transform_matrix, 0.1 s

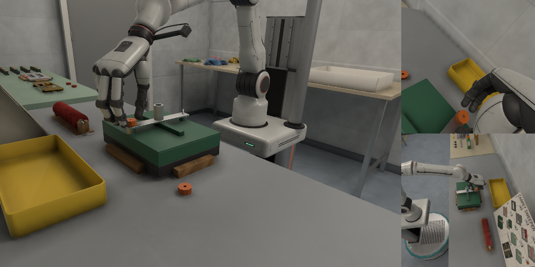R 693 91 939, -1 2 -100, 96 28 0, 42, tips 21 35 176, 34 98 178, 9 98 178, -14 57 93, -31 56 84. Camera 1016 686 1145, -65 -67 -35, -73 68 4
matrix: -0.281 0.960 -0.007 0.693 0.960 0.281 0.015 0.091 0.017 -0.002 -1.000 0.939; gripper: 0.042; thumb: 0.021 0.035 0.176; index: 0.034 0.098 0.178; middle: 0.009 0.098 0.178; ring: -0.014 0.057 0.093; little: -0.031 0.056 0.084

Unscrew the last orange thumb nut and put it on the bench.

matrix: -0.084 0.996 -0.004 0.692 0.996 0.084 -0.001 0.092 -0.001 -0.004 -1.000 0.939; ring: -0.014 0.057 0.094; little: -0.030 0.055 0.084
